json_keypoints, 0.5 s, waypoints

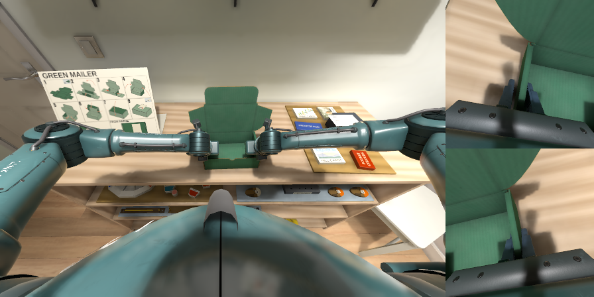R 511 -142 25, 55 0 -84, 2 -100 1, 10. L 505 69 30, 56 3 -83, 2 -100 -2, 23. Base. Head -1 49. Camera 106 -1 513, 65 -1 -76, -1 -100 0
{"right": {"points": [445.2, -142.4, 124.8, 510.8, -127.5, 24.3, 511.5, -157.0, 24.7]}, "left": {"points": [438.0, 65.4, 129.5, 505.0, 47.3, 29.3, 504.2, 90.4, 30.2]}, "base": [0.0, 0.0, 0.000], "head": [-0.009, 0.864]}

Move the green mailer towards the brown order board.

{"right": {"points": [445.0, -141.0, 126.9, 512.0, -127.2, 27.3, 512.6, -156.2, 27.9]}, "left": {"points": [438.7, 64.7, 128.7, 505.9, 47.5, 29.0, 505.6, 84.5, 29.3]}, "base": [0.0, -0.4, -0.001], "head": [-0.005, 0.863]}
